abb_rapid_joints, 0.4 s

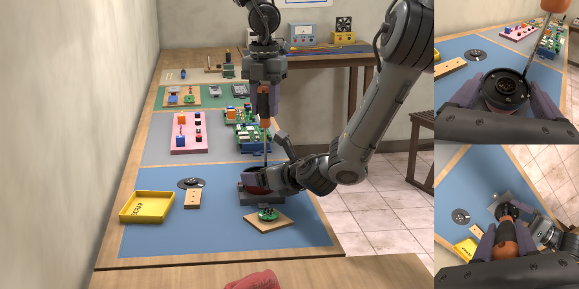R joints 67 11 -105 98 -72 -25 115, 329 -1 207, 0 2 -100, -87 50 1, 33. L joints 21 28 -99 62 28 26 -137, 342 30 59, 42 -85 -32, -89 -45 1, 81. Torso joints 669. Base. Camera 505 1176 544, -5 -94 -33, -100 7 -4
T_ROB_R: MoveAbsJ [66.9,11.1,-105.0,97.6,-72.0,-24.9,115.2], vmax, fine, tool0;
T_ROB_R: g_MoveTo 32.8;
T_ROB_L: MoveAbsJ [21.2,28.0,-98.5,61.7,27.7,25.7,-137.2], vmax, fine, tool0;
T_ROB_L: g_MoveTo 80.7;
Set_torso [669.5];
Set_base [0.0,0.0,0.0];

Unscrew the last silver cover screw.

T_ROB_R: MoveAbsJ [64.3,11.7,-102.0,97.6,-74.7,-27.7,144.9], vmax, fine, tool0;
T_ROB_R: g_MoveTo 19.7;
T_ROB_L: MoveAbsJ [21.1,27.9,-98.5,61.5,27.8,25.8,-137.2], vmax, fine, tool0;
T_ROB_L: g_MoveTo 72.0;
